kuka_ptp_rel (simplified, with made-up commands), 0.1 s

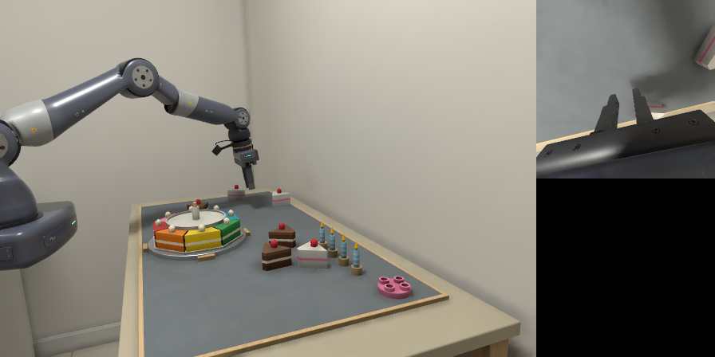R joints -32 73 33 -4 66 23, 646 355 97, 15 2 -99, -17 99 0, 25. Torso joints 548. Base. Camera 540 -864 348, 13 97 -19, 99 -15 -5

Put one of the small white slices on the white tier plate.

PTP_REL {A1 -0.04, A2 0.08, A3 -0.13, A4 -0.03, A5 0.07, A6 0.04}
SET_base({forward 0.0, left 1.6, turn_left 0.01})
